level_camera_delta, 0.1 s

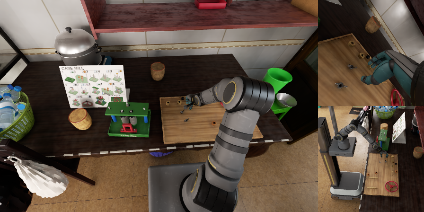R 186 679 533, 4 100 1, -15 -1 99, 37, tips 13 15 104, 18 64 105, 3 64 105. Base. Camera 1544, 0 79 61, 100 0 0

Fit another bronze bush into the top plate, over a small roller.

R566523483499498502500t500500500i500500500m500500500 B500500500
